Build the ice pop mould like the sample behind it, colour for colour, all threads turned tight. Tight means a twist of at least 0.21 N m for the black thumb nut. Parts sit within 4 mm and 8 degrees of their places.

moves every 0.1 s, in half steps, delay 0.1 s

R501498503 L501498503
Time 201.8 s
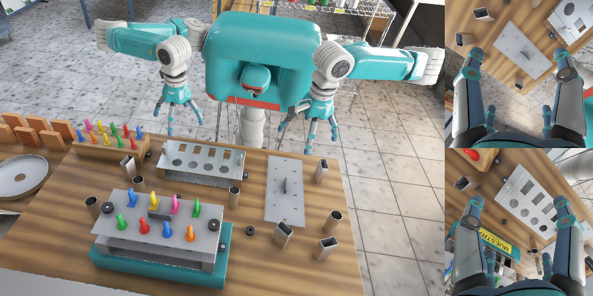C545 R475638420500600500598500478126t500427623i572500623m500572623r428500623e421596466 L568627394500600500402500522126t500573623i573500623m500427623r427500623e635584418

B500500506
B501500519
R502496501 L502496501 B501500538
L503496502 B501501553
R503496499 B502503559
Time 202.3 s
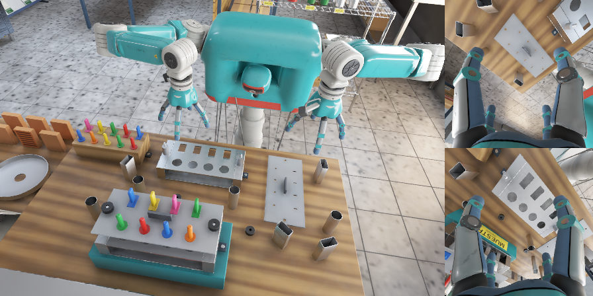C545 R481638415500600500599500486126t500427623i572500623m500572623r428500623e423596459 L576626396500600500401500514126t500573623i573500623m500427623r427500623e639584423

R501498498 L503498499 B502505557
L501498498 B502507549
B502509534
B501511514
R496498502 L496498499
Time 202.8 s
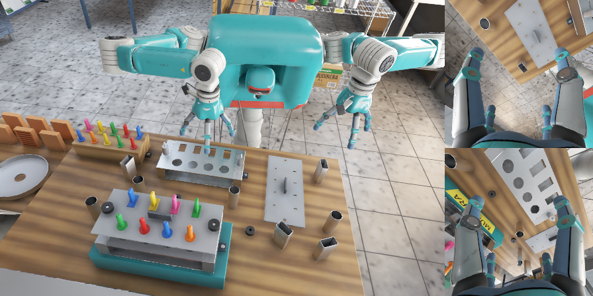C545 R498638403500600500600500503126t500427623i572500623m500572623r428500623e434596435 L595627401499600500400499497126t500573623i573500623m500427623r427500623e653584441

hold
hold
hold
hold
hold
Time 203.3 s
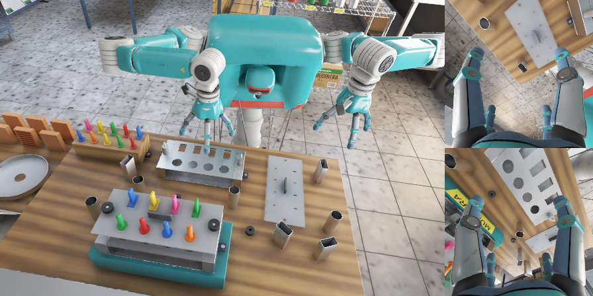C545 R497638403500600500600500503126t500427623i572500623m500572623r428500623e434596435 L594627401500600500400500497126t500573623i573500623m500427623r427500623e653584441

hold
hold
R488498499t500502500i498500500m500498500r502500500 L523514513t500497500i497500500m500503500r503500500 B500500500
R476500496500498500500t500511500i489500500m500489500r511500500 L548532528t500489500i489500500m500511500r511500500
R471504497t500512500i488500500m500488500r512500500 L570548543t500488500i488500500m500512500r512500500
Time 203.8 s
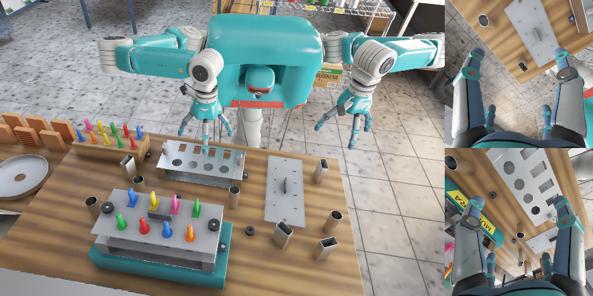C545 R495638403500600500600500503126t500429623i571500623m500571623r429500623e433596436 L597629403500600500400500497126t500571623i571500623m500429623r429500623e654585443

R466512493t500510499i489500499m500489499r511500499 L580558545t500490500i489500500m500511500r511500500
R459522489500498500500t500507499i490500499m500490499r510500499 L589566547t500493500i489500500m500511500r511500500
R455522491t500506500i489500500m500489500r511500500 L592566553t500494500i489500500m500511500r511500500
R452524492t500505500i488500500m500488500r512500500 L589562554t500495500i489500500m500511500r511500500
R449528489500498500500t500506500i488500500m500488500r512500500 L582558547t500495500i489500500m500511500r511500500
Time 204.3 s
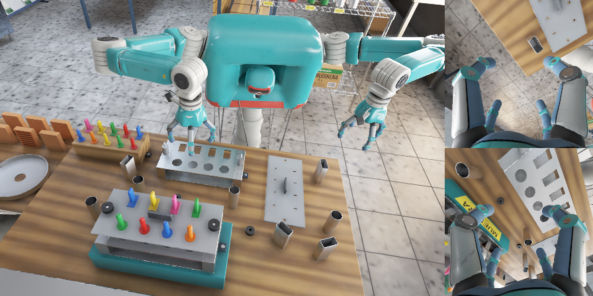C545 R485643401500600500600500505095t500444623i552500623m500552623r448500623e427599440 L620646416500600500400500497094t500556624i552500624m500448624r448500624e675592459

R447530488t500507500i488500500m500488500r512500500 L569550537t500493500i489500500m500511500r511500500
R447528488t500508500i488500500m500488500r512500500 L552536531t500492500i488500500m500512500r512500500
R447528488t500509500i488500500m500488500r512500500 L528518519t500491500i488500500m500512500r512500500
R447528488500498500500t500509500i495500500m500495500r505500500 Lt500492500i495500500m500505500r505500500
R449530487t500511500i495500500m500495500r505500500 L500498500t500491500i494500500m500506500r506500500
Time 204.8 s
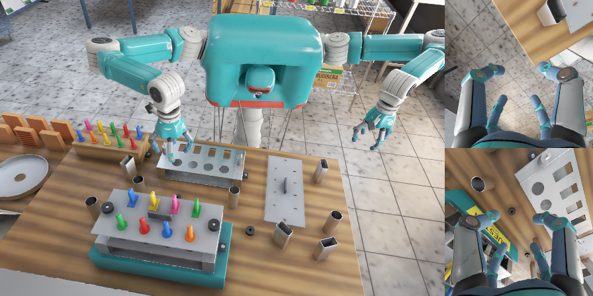C545 R471652397500600501600500506066t500456623i535500623m500535623r465500623e419603446 L634656424500600500400500497067t500545624i536500624m500464624r464500624e685596474

R449530487499498502500t500509500i499500500m500499500r501500500 Lt500488500
R447528488t500508499i484500496m500484496r516500496e485502519 Lt500491498i484500496m500516496r516500496
R447528488498498499500t500502500i498500500m500498500r502500500 Lt500497500i498500500m500502500r502500500e497494498
R449528489t500508498i490500497m500490497r510500497 Lt500498500
R449528489500498500500t500502500i506500501m500506501r494500501
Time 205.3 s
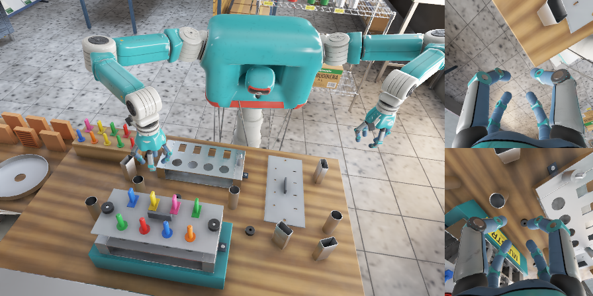C545 R456660393500600500600500508047t500466623i527500622m500527622r473500622e414605451 L634656424500600500400500497047t500533623i527500622m500473622r473500622e685595474

R455530491i505500501m500505501r495500501 Li503500500m500497500r497500500
R462528491t500498501
R468526493499498502500
R475524495
R483524496500498500500
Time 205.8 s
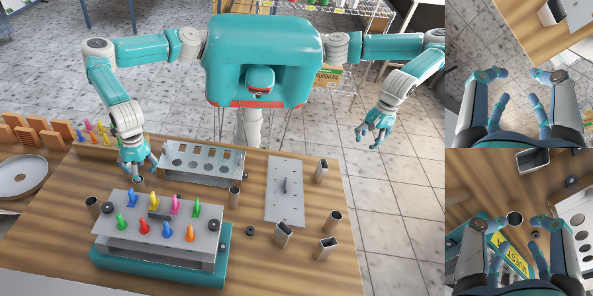C545 R445669391500600500599500510049t500468623i531500623m500531623r469500623e412608454 L634656424500600500400500497050t500532623i531500623m500469623r469500623e685595474

R488522499
R494512501
hold
hold
hold
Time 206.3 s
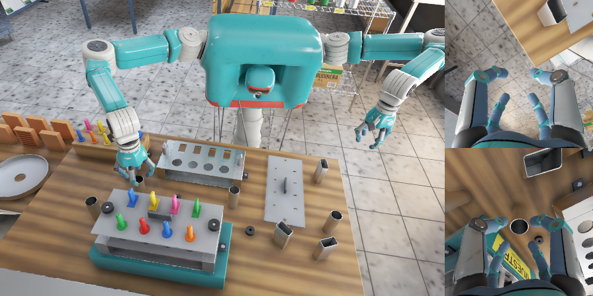C545 R443673390500600500599500511050t500468623i531500623m500531623r469500623e412610454 L634656424500600500400500497050t500532623i531500623m500469623r468500623e685595474

hold
R501496503 L499496502
R501494503
hold
L501496503
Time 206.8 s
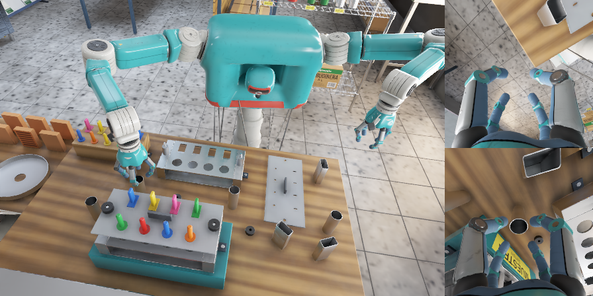C545 R443672391500600500599500511050t500468623i531500623m500531623r469500623e412610454 L634656424500600500400500497050t500532623i531500623m500469623r468500623e685595474

hold
hold
R499508502498500499500
R499520502
R499528502t500506499i491500498m500491498r509500498
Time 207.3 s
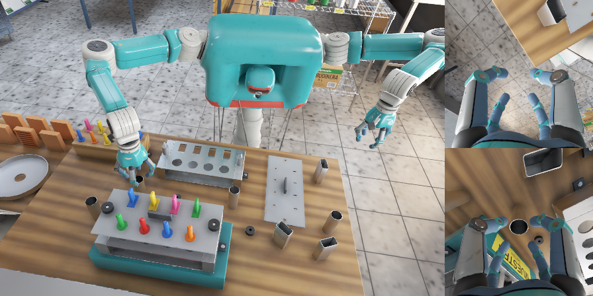C545 R443674391500600500599500511050t500468623i531500623m500531623r469500623e411610455 L634656424500600500400500497050t500532623i531500623m500469623r468500623e685595474

R499530502t500503500i497500500m500497500r503500500
R499524502t500510500i490500500m500490500r510500500
R499516502t500506498i491500497m500491497r509500497
Rt500519492i473500487m500473487r527500487
Rt500503501i497500501m500497501r503500501
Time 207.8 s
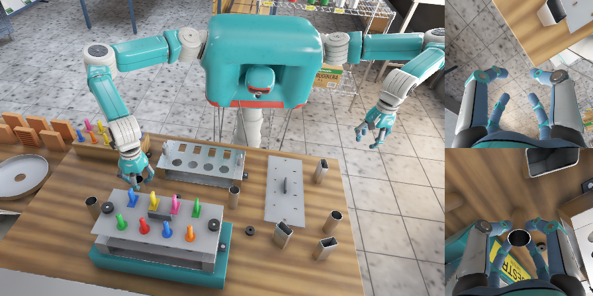C545 R443681391500600500599500511031t500478622i521500621m500521621r479500621e411613454 L634656424500600500400500497050t500532623i531500623m500469623r468500623e685595474

Rt500507497i489500496m500489496r511500496
Rt500520489i472500483m500472483r528500483
Rt500530478i460500466m500460466r540500466
Rt500528481i462500469m500462469r538500469
R502492501500498500500t500528480i461500468m500462468r538500468
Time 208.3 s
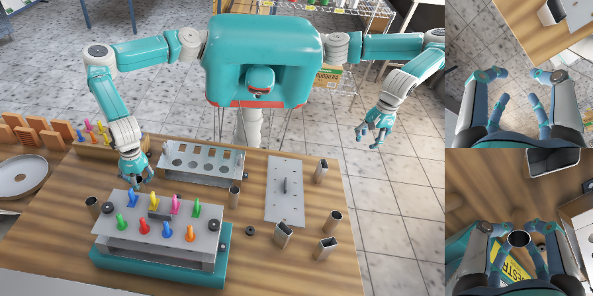C545 R443681391500600500599500511026t500480621i520500621m500520621r481500621e411614454 L634656424500600500400500497050t500532623i531500623m500469623r468500623e685595474

R502470501500494500500i461500467
R500444500500490500500m500461467r539500467
R502428504500486500500
R510426510500482500500
R537436523498478499500
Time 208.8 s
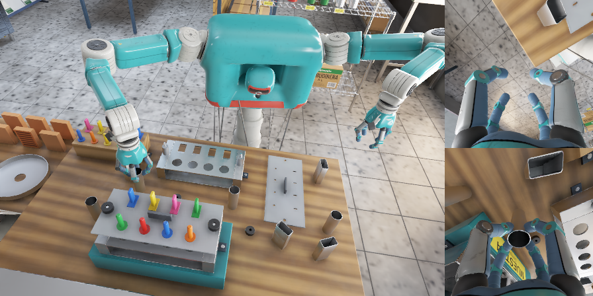C545 R444669391500600500598500519026t500480621i520500621m500520621r481500621e411610455 L634656424500600500400500497050t500532623i531500623m500469623r468500623e685595474

R567450541500478500500
R581460551500480500500
R591468555500478500500e510482490
R594480557500478500500
R597492559500480500500
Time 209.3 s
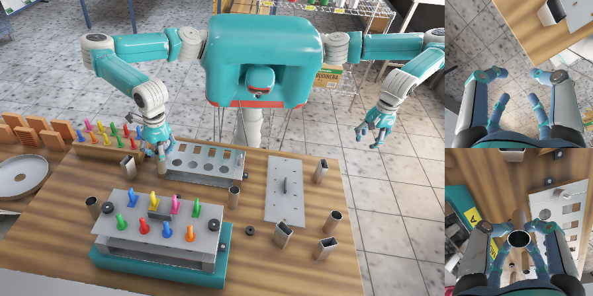C545 R463658403500600499592500539026t500480621i520500621m500520621r481500621e412605455 L634656424500600500400500497050t500532623i532500623m500469623r468500623e685595474

R592500556500480500500
R581504548500478500500
R555516533501478498500
R530528520501480498500
R510522510
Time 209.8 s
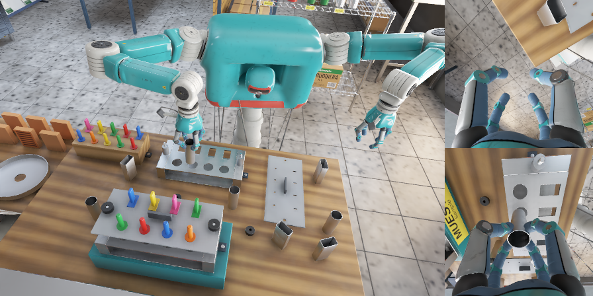C545 R484661414500600500583500557026t500480621i520500621m500520621r481500621e419606446 L634656424500600500400500497050t500532623i532500623m500469623r468500623e685595474

R503506502500496500500
hold
hold
R499504502
R498510503501500498500
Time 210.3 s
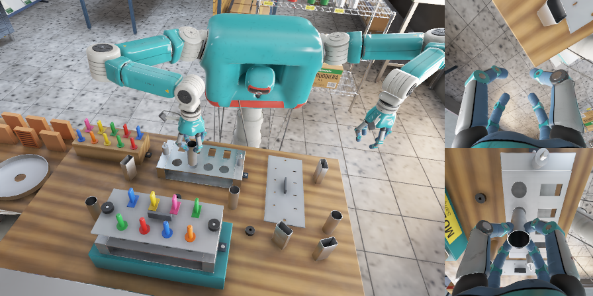C545 R485663415500600500580500560026t500480621i520500621m500520621r481500621e419608445 L634656424500600500400500497050t500532623i531500623m500469623r468500623e685595474

R501512503
R499510502
R500508500
R499506502
R501504503
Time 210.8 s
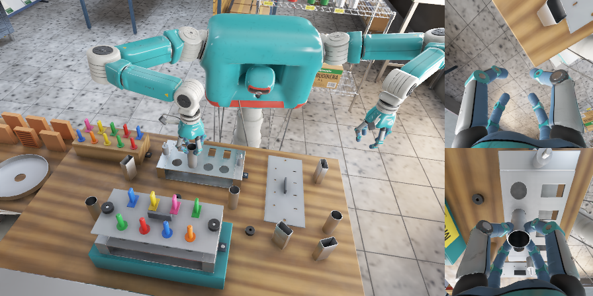C545 R485667415501600500580499560026t500480621i520500621m500520621r481500621e419610445 L634656424500600500400500497050t500532623i531500623m500469623r468500623e685595474

hold
hold
hold
R500516500
R500536500
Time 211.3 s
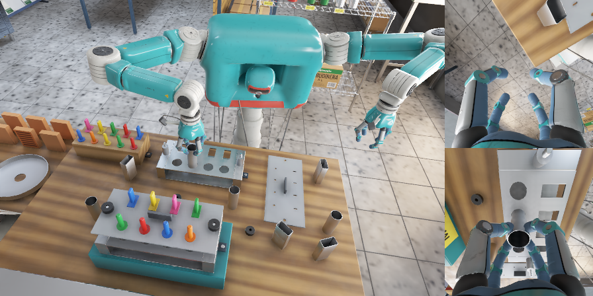C545 R485668415501600500580499560026t500480621i520500621m500520621r481500621e419610445 L634656424500600500400500497050t500532623i532500623m500469623r468500623e685595474

R499548502
R501548503t500522487i468500478m500468478r532500478
R501534503t500508496i487500494m500487494r513500494e501514498
R502516501t500499500i501500500m500501500r499500500e501504498
R500504500t500498500i502500500m500502500r498500500
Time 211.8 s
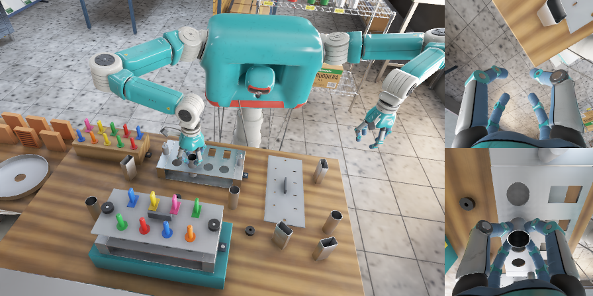C545 R485679415501600500580499560028t500479621i520500621m500520621r480500621e419616445 L634656424500600500400500497050t500532623i532500623m500469623r468500623e685595474

Rt500497500i502500500m500503500r498500500
Ri502500500r498500500
hold
Rt500501500
Rt500498501i503500501m500503501r497500501
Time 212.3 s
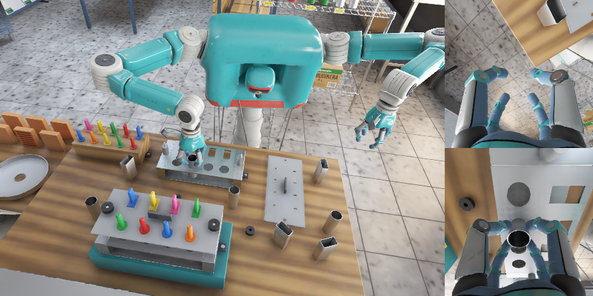C545 R485680415501600500580499560034t500476621i524500622m500523622r477500622e419616445 L634656424500600500400500497050t500532623i532500623m500469623r468500623e685595474

R499492502t500494501i507500501m500507501r493500501
R497468501t500493501i507500501m500507501r493500501
R489446495t500495501r494500501
R463442477t500497501m500503501
R433450456
